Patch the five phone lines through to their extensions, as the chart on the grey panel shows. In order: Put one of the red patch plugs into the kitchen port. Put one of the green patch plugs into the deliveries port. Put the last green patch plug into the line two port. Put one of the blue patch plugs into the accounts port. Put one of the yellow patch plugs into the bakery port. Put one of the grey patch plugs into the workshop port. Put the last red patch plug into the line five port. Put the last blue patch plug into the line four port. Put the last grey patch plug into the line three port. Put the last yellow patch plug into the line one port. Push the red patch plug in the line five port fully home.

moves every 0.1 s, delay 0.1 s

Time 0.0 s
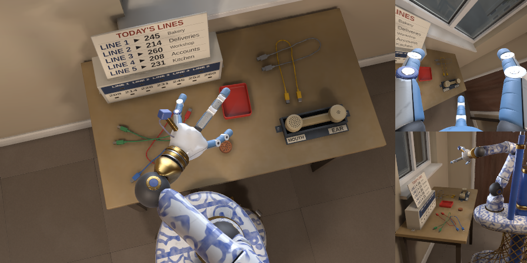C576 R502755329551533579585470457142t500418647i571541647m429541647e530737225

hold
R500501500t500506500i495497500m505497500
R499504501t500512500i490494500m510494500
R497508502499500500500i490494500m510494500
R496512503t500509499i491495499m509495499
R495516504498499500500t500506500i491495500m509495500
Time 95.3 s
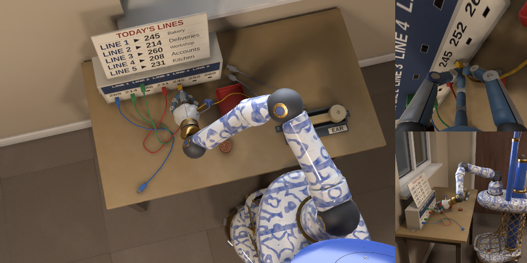C576 R480870377482550585510587451007t500494646i512507646m487507646e553788341

R500499502t500505500
R499499505500499500500t500508495i489494495m510494495
R498499506t500516488i477487485m523487485
R499500507t500523482i468482474m531482475
R498500508t500516488i475484481m524486482
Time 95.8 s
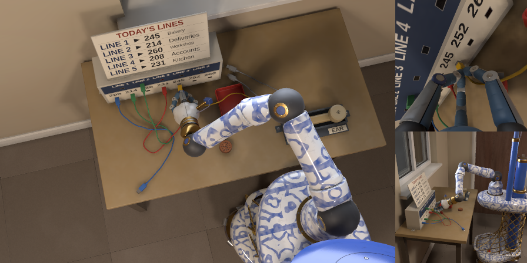C576 R479869378482550585511587451000t500503643i508506645m491505644e553787341

R498500510t500510493i480487486m519490488
R498499511t500506497i485489491m514492492
R498500511t500502500i489492494m509495496
Rt500498502i494495497m505498498
R499501510
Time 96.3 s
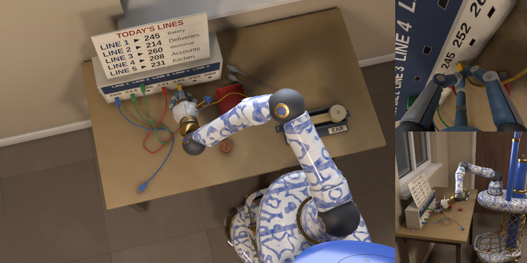C576 R479869379482551584511586451004t500505642i510508646m489506645e554787341

Ri493494496
hold
hold
R499501504t500493502i495495497m504498498
R500500500t500483504i502499499m498501500
R500499499t500476504i507502500m494504501
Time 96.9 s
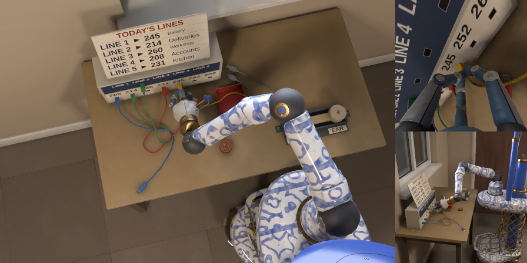C576 R479869380482550585511586451003t500502642i511507646m488505645e554787341

R500499498t500476504i507504500m493505501
R501499495t500487501i506504501
R502498493
hold
hold
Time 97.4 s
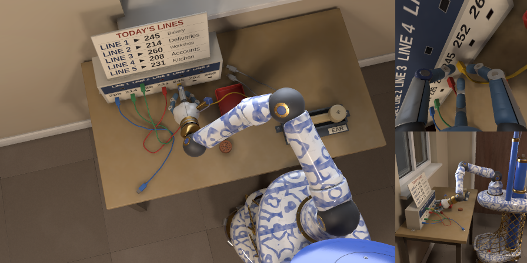C576 R479868378482550585510587451026t500479646i518510646m481510646e553786341

hold
R501498496
R503494492500499500500
R508487489500497500500
R512481488499495500500
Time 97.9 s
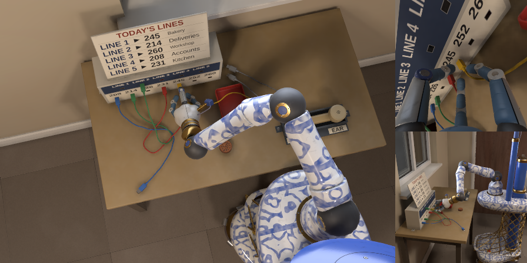C576 R481865375480550584512587452027t500479646i518510647m481511646e555783340

R518473487499493500500
R524466487499491499500
R530461490499488499500
R535461494498486499500
R538467500498485499500e566459479
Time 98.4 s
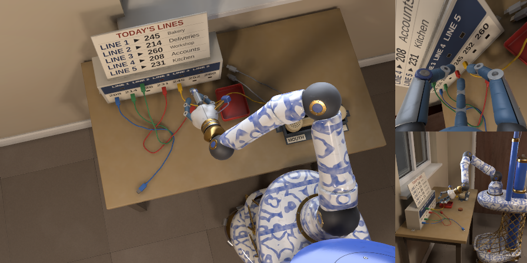C576 R495847369464552577522585453027t500479646i518511647m481511646e578761334

R540475505498483499500e569468475
R542485511498481498500e570479475
R543495516498479498500e569494481
R542506521498479498500
R542515525498479498500
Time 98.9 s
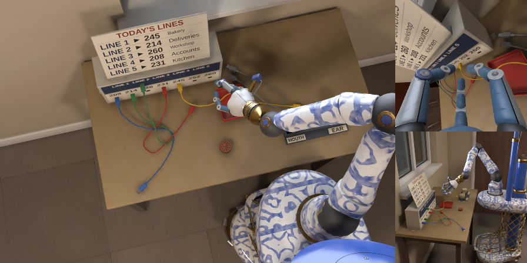C576 R517841374441556558540583461027t500479646i518511647m481511646e614753323

R539523529499480499500
R536529532499482499500
R531533535499484499500
R526536535499486499500
R520536533499487498500
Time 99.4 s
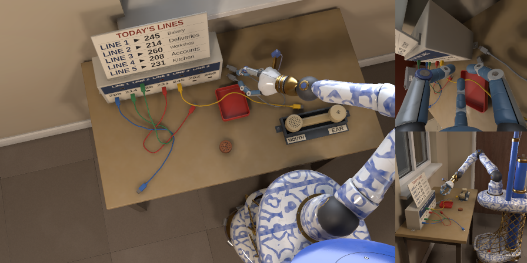C576 R534857391426558535552581475027t500479646i518511647m481511646e636776329

R514534530500489498500
R507528523500492499500
R501522516500494499500
R497515510500497499500
R496508506500499500500
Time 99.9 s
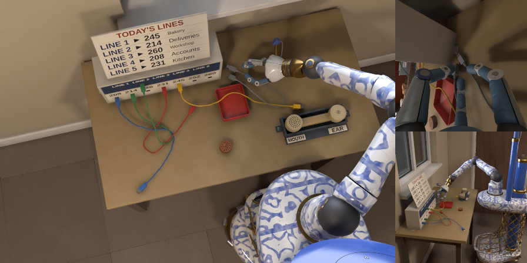C576 R538872402423560523557580483027t500479646i518511647m481511646e635792338

R498503502
hold
R499499500500500499500
hold
R500500500500500500500
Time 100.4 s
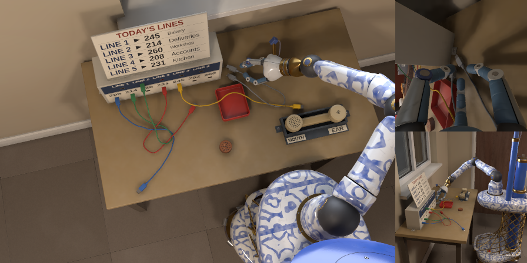C576 R537873403423560522558580483027t500479646i518511647m481511646e634792338

hold
R499500500
R493502501
R487504502500499500500
R484505502
